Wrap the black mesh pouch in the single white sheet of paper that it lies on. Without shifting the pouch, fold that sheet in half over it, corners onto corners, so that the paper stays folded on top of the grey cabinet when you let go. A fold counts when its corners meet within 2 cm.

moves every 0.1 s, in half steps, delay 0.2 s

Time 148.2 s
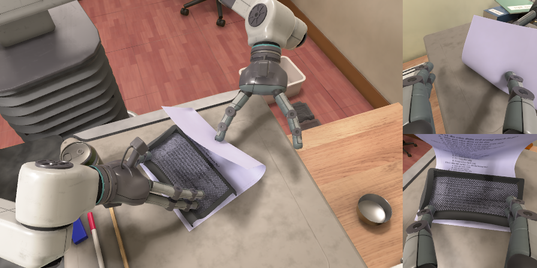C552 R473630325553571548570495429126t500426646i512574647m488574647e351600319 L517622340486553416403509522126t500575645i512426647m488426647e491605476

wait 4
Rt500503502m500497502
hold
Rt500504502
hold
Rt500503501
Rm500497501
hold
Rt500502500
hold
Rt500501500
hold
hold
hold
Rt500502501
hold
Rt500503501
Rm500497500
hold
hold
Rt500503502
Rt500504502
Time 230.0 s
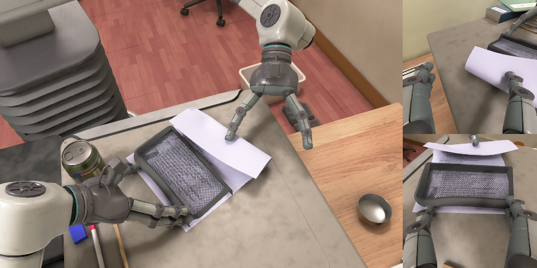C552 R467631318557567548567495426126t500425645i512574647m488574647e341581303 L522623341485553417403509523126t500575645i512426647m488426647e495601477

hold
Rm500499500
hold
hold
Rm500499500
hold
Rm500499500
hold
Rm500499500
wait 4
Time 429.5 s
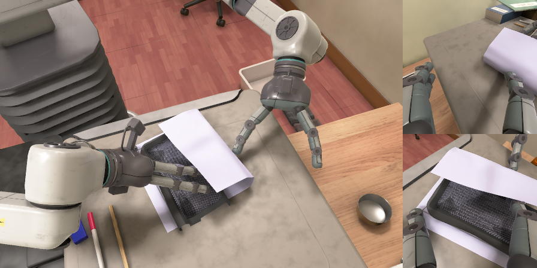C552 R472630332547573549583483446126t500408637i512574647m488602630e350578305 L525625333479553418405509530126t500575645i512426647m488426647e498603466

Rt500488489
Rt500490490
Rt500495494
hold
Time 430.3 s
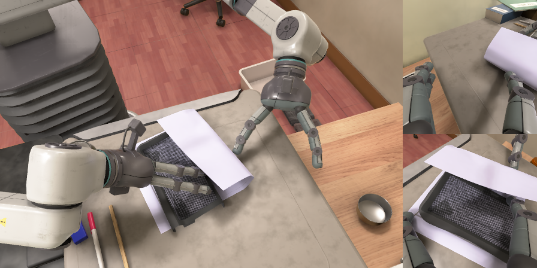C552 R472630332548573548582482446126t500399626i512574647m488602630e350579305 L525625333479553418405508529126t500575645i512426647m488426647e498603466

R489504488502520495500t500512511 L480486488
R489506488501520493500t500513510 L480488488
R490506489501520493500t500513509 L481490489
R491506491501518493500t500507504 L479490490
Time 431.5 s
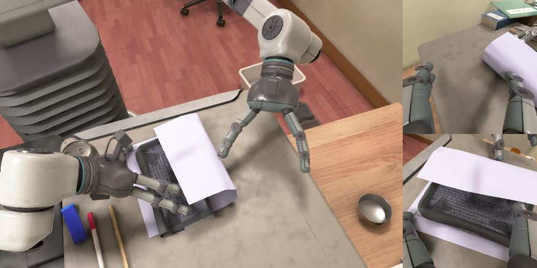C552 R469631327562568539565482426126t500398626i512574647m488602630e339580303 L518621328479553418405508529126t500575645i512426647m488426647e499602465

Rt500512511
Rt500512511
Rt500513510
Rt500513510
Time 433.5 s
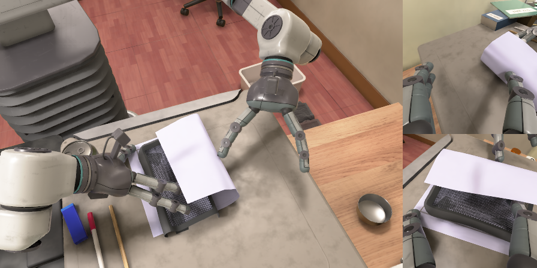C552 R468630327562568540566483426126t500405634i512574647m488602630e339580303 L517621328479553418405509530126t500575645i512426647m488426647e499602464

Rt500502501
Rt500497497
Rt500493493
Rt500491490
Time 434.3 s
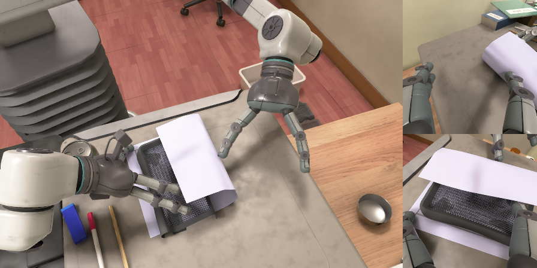C552 R469630327562568539565483426126t500399626i512574647m488602630e339580303 L518621328479553418405508530126t500575645i512426647m488426647e499602464

Rt500511511
Rt500512511
Rt500514511
Rt500515511
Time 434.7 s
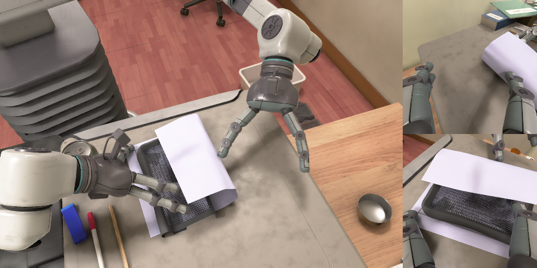C552 R468630327562568539566483426126t500402631i512574647m488602630e338580303 L517621328479553418405509530126t500575645i512426647m488426647e499602464

Rt500514508
Rt500505503
Rt500495495
Rt500491491
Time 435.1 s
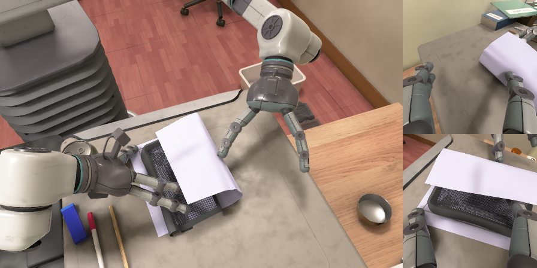C552 R468630327561568540566484426126t500409637i512574647m488602630e339580303 L517621328479553418405508530126t500575645i512426647m488426647e499602464

Rt500489489
Rt500493492
hold
Rt500502503
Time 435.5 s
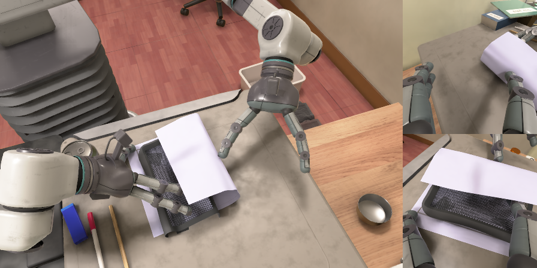C552 R469630327562568539565483426126t500400628i512574647m488602630e339580303 L518621328479553418405508530126t500575645i512426647m488426647e499602464

Rt500509509
Rt500512511
Rt500512511
Rt500513511
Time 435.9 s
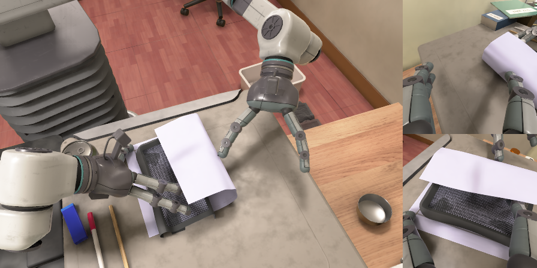C552 R468630327562568539565483426126t500400629i512574647m488602630e338580303 L518621328479553418405509530126t500575645i512426647m488426647e499602465

Rt500515510
Rt500511507
Rt500502501
Rt500495496
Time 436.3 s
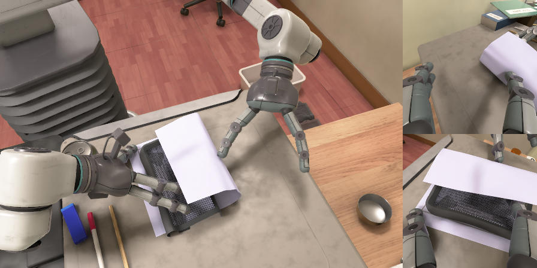C552 R468630327561568540566484426126t500408637i512574647m488602630e339580303 L517621328479553418405508530126t500575645i512426647m488426647e499602464

Rt500491491
Rt500489489
Rt500492492
Rt500497496
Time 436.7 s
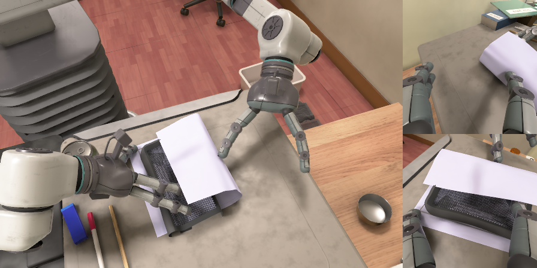C552 R469630327562568539565483426126t500403632i512574647m488602630e339580303 L518621328479553418405508530126t500575645i512426647m488426647e499602464

Rt500502501
Rt500510508
Rt500514512
Rt500512511
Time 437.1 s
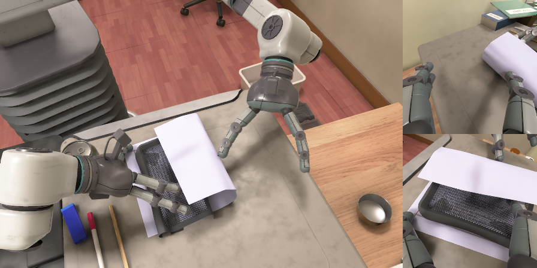C552 R469630327562568539565482426126t500398626i512574647m488602630e338580303 L518621328479553418405509530126t500575645i512426647m488426647e499602465

Rt500512511
Rt500513510
Rt500513509
Rt500511506
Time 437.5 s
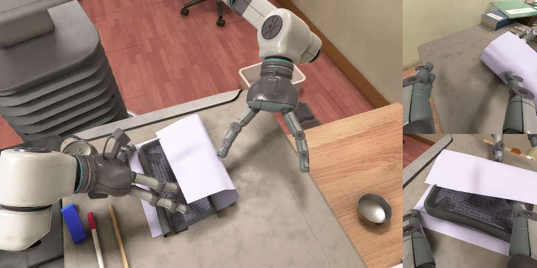C552 R468630327562568540566483426126t500405634i512574647m488602630e339580303 L517621328479553418405509530126t500575645i512426647m488426647e499602464

Rt500504502
Rt500498497
Rt500495494
Rt500493493
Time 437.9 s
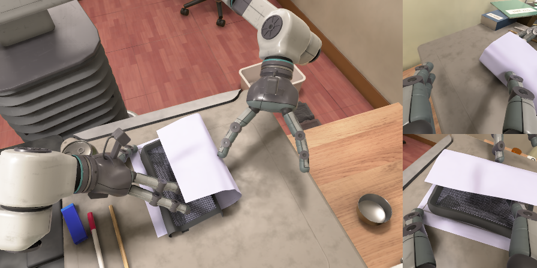C552 R468630327561568540566484427126t500409636i512574647m488602630e339580303 L517621328479553418405509530126t500575645i512426647m488426647e499602464

Rt500494493
Rt500495497
Rt500500502
Rt500508508
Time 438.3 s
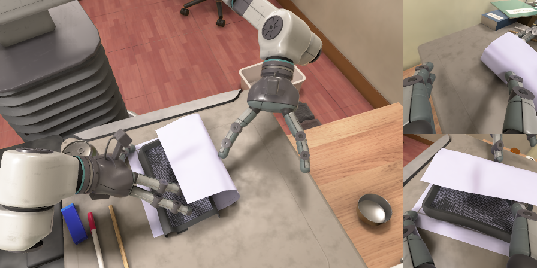C552 R469630327562568539565483426126t500401628i512574647m488602630e339580303 L518621328479553418405508530126t500575645i512426647m488426647e499602464

Rt500512511
Rt500514511
Rt500516511
Rt500512508
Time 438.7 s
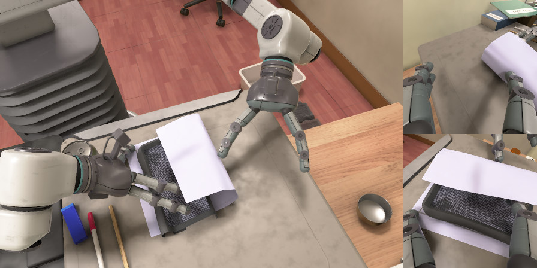C552 R468630327562568540566483426126t500404633i512574647m488602630e338580303 L517621328479553418405509530126t500575645i512426647m488426647e499602464

Rt500506503
Rt500499498
Rt500493493
Rt500491491
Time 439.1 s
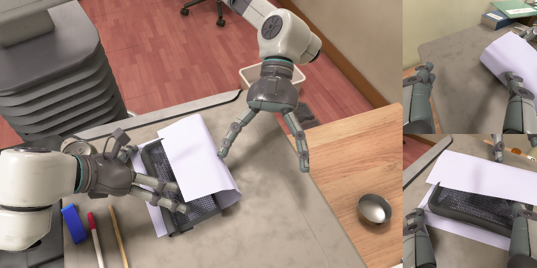C552 R468630327561568540566484426126t500409636i512574647m488602630e339580303 L517621328479553418405508530126t500575645i512426647m488426647e499602464

Rt500492492
hold
Rt500499500
Rt500506507
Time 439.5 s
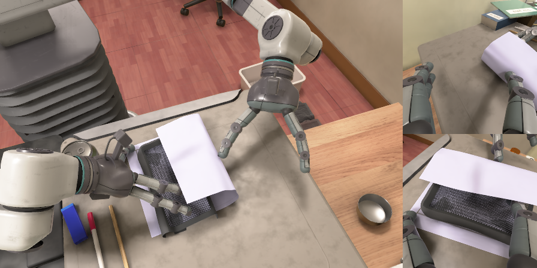C552 R469630327562568539565483426126t500400627i512574647m488602630e339580303 L518621328479553418405508530126t500575645i512426647m488426647e499602464

Rt500512511
Rt500512511
Rt500515511
Rt500516510
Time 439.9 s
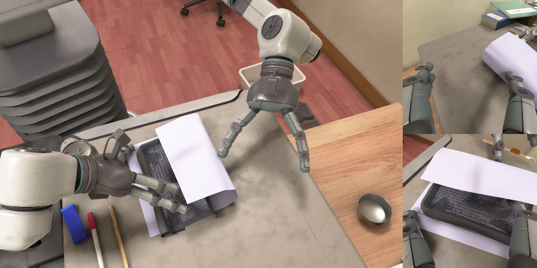C552 R468630327562568539565483426126t500403631i512574647m488602630e338580303 L517621328479553418405509530126t500575645i512426647m488426647e499602464

Rt500511507
Rt500506503
Rt500500499
Rt500496495
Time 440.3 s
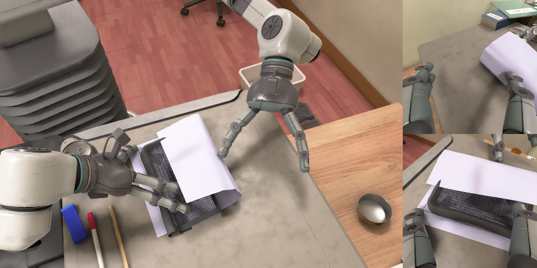C552 R468630327561568540566484426126t500409636i512574647m488602630e339580303 L517621328479553418405508530126t500575645i512426647m488426647e499602464

Rt500494493
Rt500494493
Rt500495496
Rt500498500
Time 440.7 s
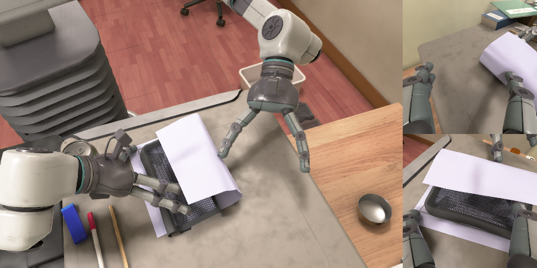C552 R469630327562568539565483426126t500404631i512574647m488602630e339580303 L518621328479553418405508530126t500575645i512426647m488426647e499602464

Rt500507507
Rt500511511
Rt500512511
Rt500514511
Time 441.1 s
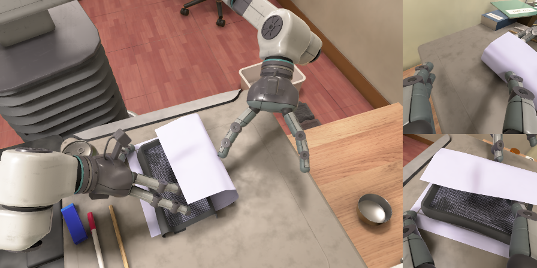C552 R469630327562568539565483426126t500402630i512574647m488602630e339580303 L518621328479553418405509530126t500575645i512426647m488426647e499602464

Rt500512508
Rt500501501
Rt500491493
Rt500488489
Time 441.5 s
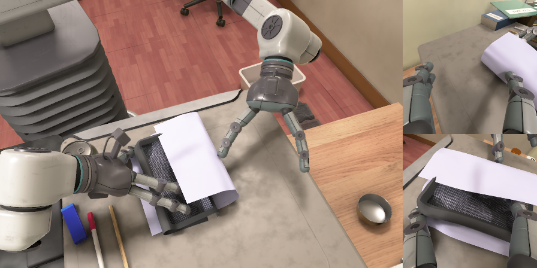C552 R468630327562568540566484426126t500408637i512574647m488602630e339580303 L517621328479553418405509530126t500575645i512426647m488426647e499602464

Rt500488489
Rt500491491
Rt500497496
Rt500505504
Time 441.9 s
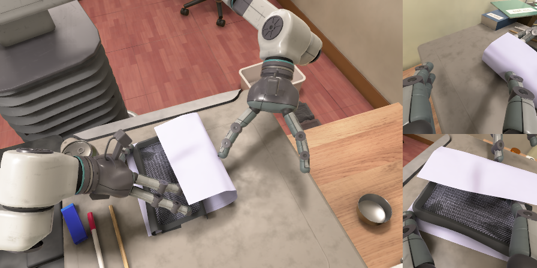C552 R469630327562568539565483426126t500397627i512574647m488602630e339580303 L518621328479553418405508530126t500575645i512426647m488426647e499602464

Rt500509508
Rt500513511
Rt500519514
Rt500520513
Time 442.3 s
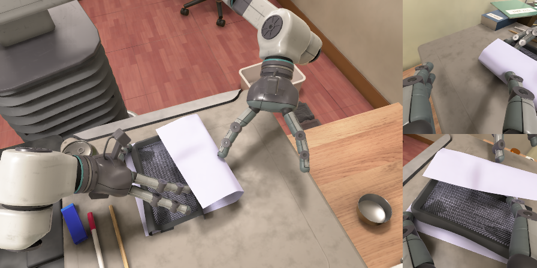C552 R468630327562568539565482426126t500398627i512574647m488602630e338580303 L518621328479553418405509530126t500575645i512426647m488426647e499602465

Rt500520512
Rt500518510
Rt500514507
Rt500508504
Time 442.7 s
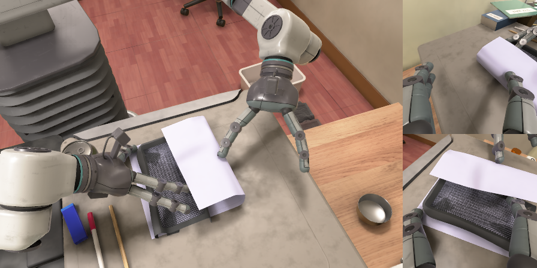C552 R468630327561568540566484426126t500409636i512574647m488602630e339580303 L517621328479553418405509530126t500575645i512426647m488426647e499602464

Rt500503501
Rt500498499
Rt500494497
Rt500492495
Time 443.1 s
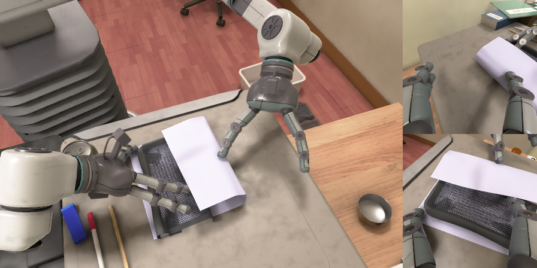C552 R468630327561568540566484426126t500409635i512574647m488602630e339580303 L518621328479553418405508530126t500575645i512426647m488426647e499602464

Rt500491494
Rt500493494
Rt500498497
hold
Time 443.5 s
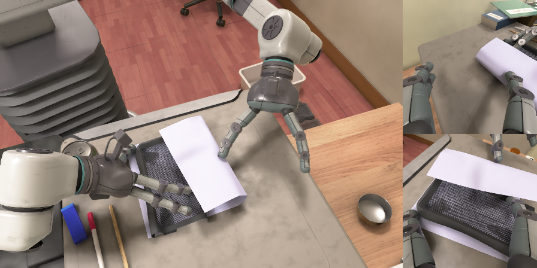C552 R469630327562568539565483426126t500400630i512574647m488602630e339580303 L518621328479553418405508530126t500575645i512426647m488426647e499602464

Rt500506504
Rt500513509
Rt500518512
Rt500519512
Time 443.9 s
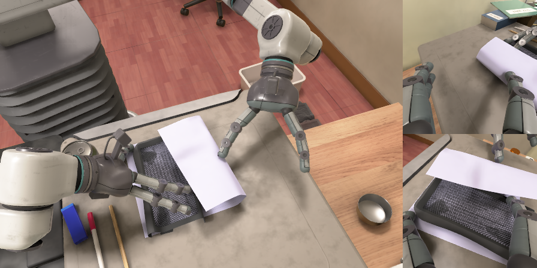C552 R469630327562568539565483426126t500399628i512574647m488602630e338580303 L518621328479553418405508530126t500575645i512426647m488426647e499602465

Rt500517511
Rt500515511
Rt500512509
Rt500508506
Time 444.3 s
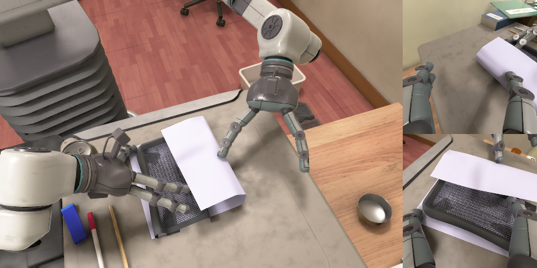C552 R468630327561568540566484426126t500408635i512574647m488602630e339580303 L517621328479553418405509530126t500575645i512426647m488426647e499602464

Rt500502501
Rt500497496
Rt500491491
Rt500490490
hold
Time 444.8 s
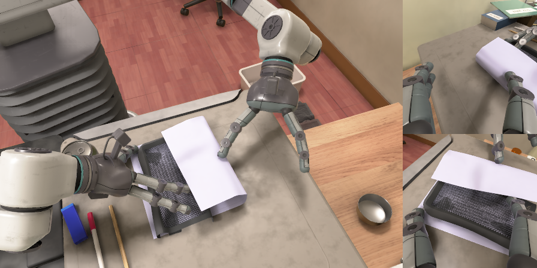C552 R469630327561568540566484426126t500408636i512574647m488602630e339580303 L518621328479553418405508530126t500575645i512426647m488426647e499602464

Rt500494495
Rt500499501
Rt500507508
Rt500512511
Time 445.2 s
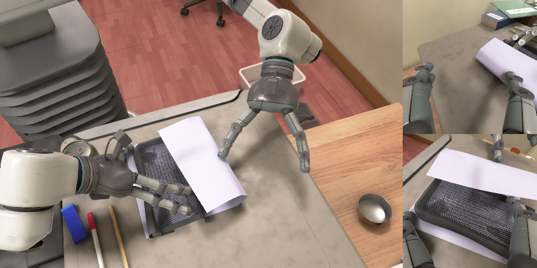C552 R469630327562568539565483426126t500399627i512574647m488602630e339580303 L518621328479553418405508530126t500575645i512426647m488426647e499602464

R498498501t500527518m500472517
R496486497t500533519e500488496
R494476492496502497500t500534517e494484492
R485476488496508497500t500528511e479486490
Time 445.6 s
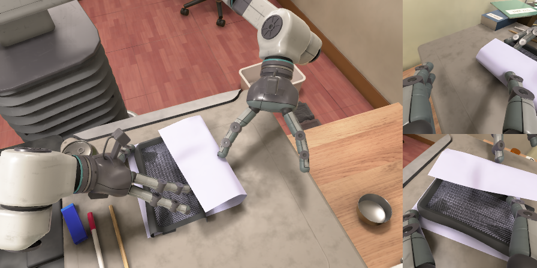C552 R468630327562568539566483426126t500405634i512574647m488597633e338580303 L517621328479553418405509530126t500575645i512426647m488426647e499602464

R476482488501512497500t500507502e470490493
R469484484502516499500t500492497e463488494
R469484484504516498500t500487495e466490495
R477494485504518495500t500490496e468500498
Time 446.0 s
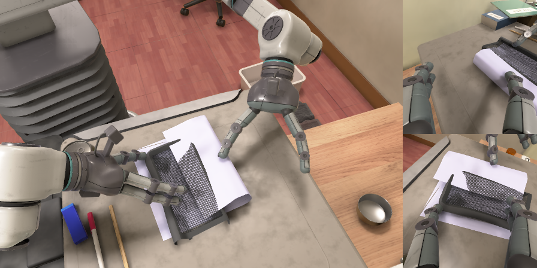C552 R466626325564568536562482424118t500439650i512574647m488574647e335577301 L518621328479553418405508530126t500575645i512426647m488426647e499602465

R482502482506520495500t500495498
R486506482508520494500
R487508484510518493500
R492518488514512497500
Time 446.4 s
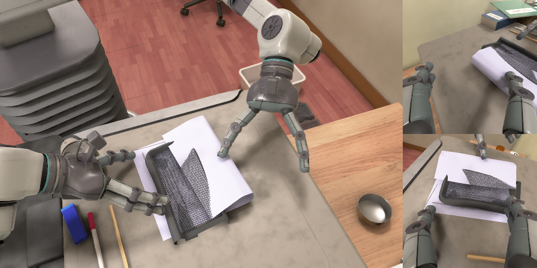C552 R461625321570565530551484416126t500426646i512574647m488574647e327575300 L518621328479553418405508530126t500575645i512426647m488426647e499602465

R497522495516504501500
R501524497513500503500
R500518500
R498508501
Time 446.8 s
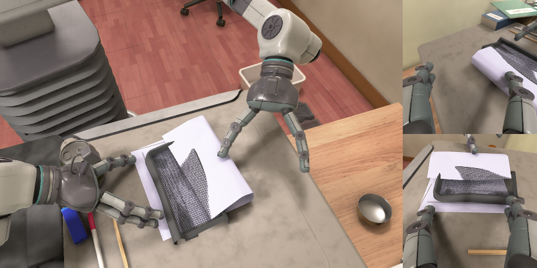C552 R460628318573562528543490410126t500425645i512574647m488574647e324579302 L517621328479553418405508530126t500575645i512426647m488426647e499602465

hold
hold
hold
R496496502 L498496496500506500500
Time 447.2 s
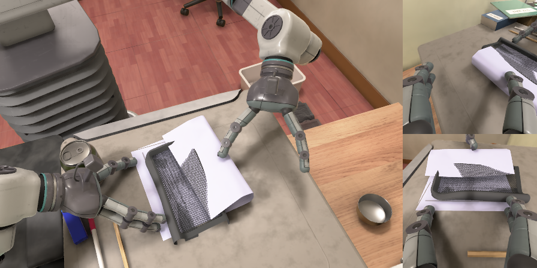C552 R461631318573561532544494410126t500424645i512574647m488574647e325581303 L517621328479553418405508530126t500575645i512426647m488426647e499602464

R498488501 L496496493500510500500
R508486498 L496496493500512500500
R518490495 L495498494500514500500
R514504497 L495496494499514498500
R506514499 L495498494499514498500
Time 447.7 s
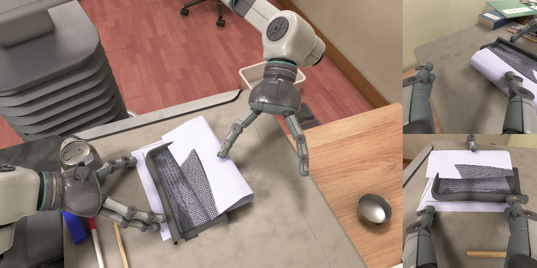C552 R461630318573561531544494410126t500425645i512574647m488574647e325581303 L517621327475553419406508534126t500575645i512426647m488426647e499602462

R499512503 L502498499
R496506502 L512500505
L518502509
L519502511
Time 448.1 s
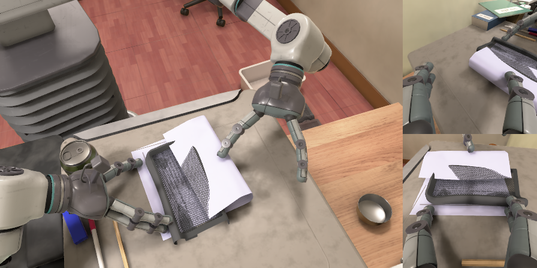C552 R464631317573561531544494410126t500424645i512574647m488574647e328582303 L517621326468553421410509543126t500575645i512426647m488426647e500603458

L519502511
Rt500501501 L519502511
L518502509
Rt500502501 L518504509
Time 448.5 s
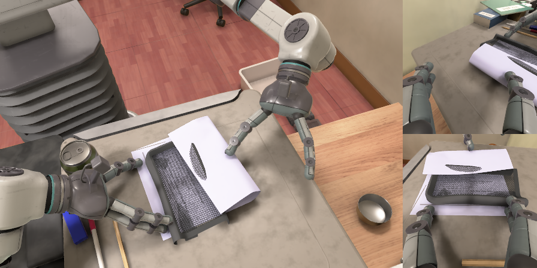C552 R464631317573561532544494410126t500424645i512574647m488574647e328582303 L521622328468553421410509543126t500575645i512426647m488426647e500602459

L518506509
L515508508
L513510507
L513510507
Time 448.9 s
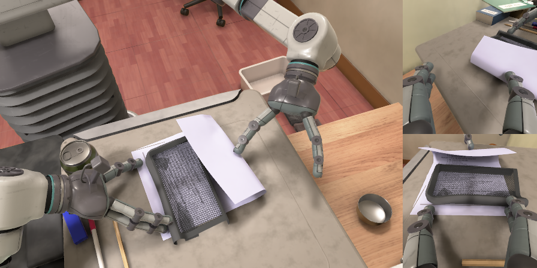C552 R464631317573561532544494410126t500424646i512574647m488574647e328582303 L525624330468553421410509543126t500575645i512426647m488426647e500602459

L510510506
L506510504
L501506502
hold
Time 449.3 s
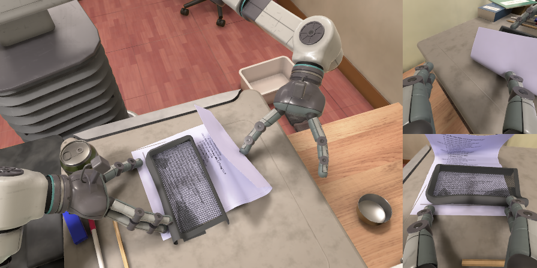C552 R464631317573561532544494410126t500424646i512574647m488574647e328582303 L528626331468553421410509543126t500575645i512426647m488426647e500602458

hold
Rt500502500
hold
hold
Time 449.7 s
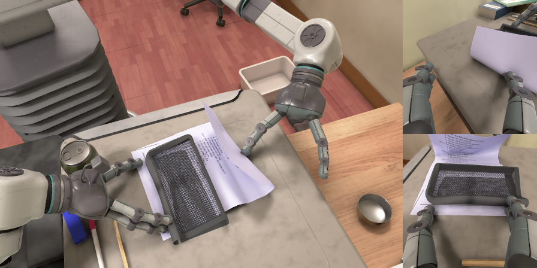C552 R464631317573561532544494410126t500424646i512574647m488574647e328582303 L528627331468553421410509543126t500575645i512426647m488426647e500603458

hold
Rt500503501
Rm500499500
hold
Rt500503502
hold
Rm500498501
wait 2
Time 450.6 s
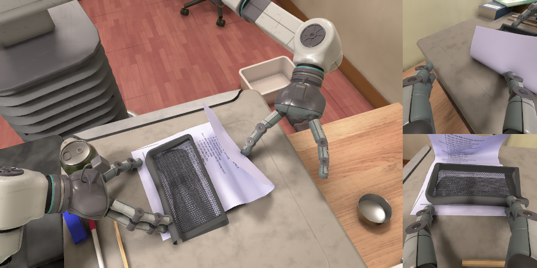C552 R464631317573561532544494410126t500425645i512574647m488574646e328582303 L528627331468553421410509543126t500575645i512426647m488426647e500603458

hold
hold
Rt500503501
hold
hold
hold
Rm500498501
hold
hold
hold
hold
Rt500504502m500497501
hold
hold
hold
hold
Rt500504501
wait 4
L504502503
L509504504
L513504507
L513502507
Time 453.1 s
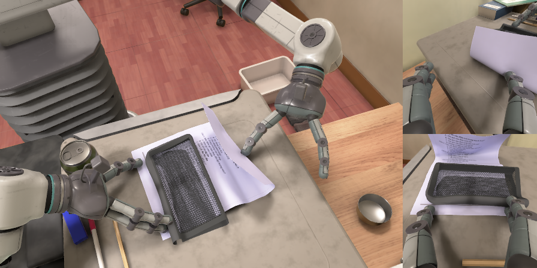C552 R463631317573561532544494410126t500425645i512574647m488574647e328582303 L529628331468553421410509543126t500575645i512426647m488426647e500603458

L507500505
hold
hold
L498498501
